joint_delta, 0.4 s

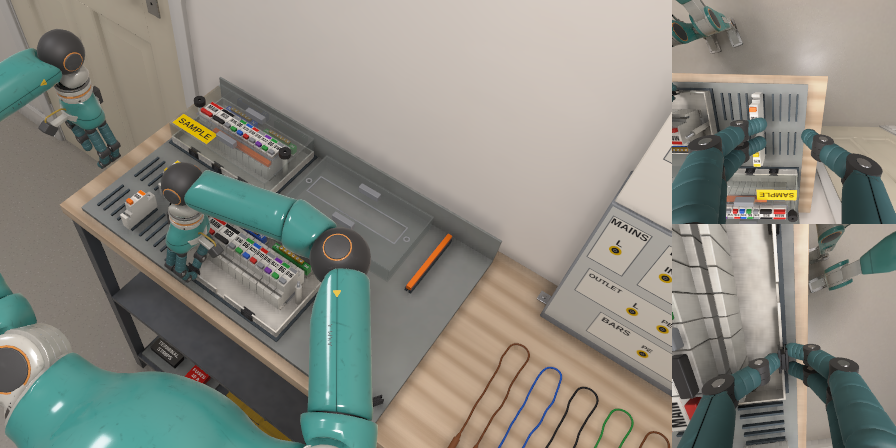R joints 134 16 -82 74 108 -85 -78, 424 170 53, -8 2 -100, -96 28 8, 4, tips 0 -12 144, 12 9 146, -12 9 146. L joints 152 91 -110 86 -68 98 94, 517 405 188, 0 0 -100, 31 95 0, 38, tips 0 28 146, 12 -27 147, -12 -27 147. Torso joints 352. Base. Camera -137 -274 1126, 57 17 -80, 35 -93 6

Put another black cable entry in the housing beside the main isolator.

R490496495501491507501496t500536474i500468481m500469481 L499500500499500500499499t500500500i500500500m500500500 B500500500
